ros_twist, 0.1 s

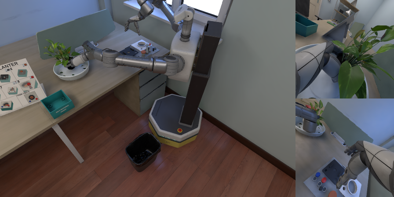R 498 -114 1008, 9 5 -99, 98 -15 8, 104, tips 9 -10 133, 25 112 135, 7 113 135, -11 113 131. L 938 224 836, 89 -12 -44, -14 -99 0, 72, tips 12 -9 134, 25 -102 137, 6 -93 135, -11 -47 60. Base. Camera -46 1094 1681, 21 -63 -75, -95 -33 1

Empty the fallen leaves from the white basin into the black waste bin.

right_twist: {linear: {x: 0.000, y: 0.000, z: 0.000}, angular: {x: 0.00, y: 0.00, z: 0.00}}
right_gripper: {position: 0.104}
right_thumb: {thumb_x: 0.000, thumb_y: 0.000, thumb_z: 0.000}
right_index: {index_x: 0.000, index_y: 0.000, index_z: 0.000}
right_middle: {middle_x: 0.000, middle_y: 0.000, middle_z: 0.000}
right_ring: {ring_x: 0.000, ring_y: 0.000, ring_z: 0.000}
left_twist: {linear: {x: -0.070, y: 0.013, z: 0.187}, angular: {x: 0.00, y: 0.00, z: 0.00}}
left_gripper: {position: 0.058}
left_thumb: {thumb_x: 0.000, thumb_y: 0.000, thumb_z: 0.000}
left_index: {index_x: 0.000, index_y: 0.000, index_z: 0.000}
left_middle: {middle_x: 0.000, middle_y: 0.000, middle_z: 0.000}
left_ring: {ring_x: 0.000, ring_y: 0.000, ring_z: 0.000}
cmd_vel: {linear: {x: 0.000, y: 0.000}, angular: {z: 0.00}}
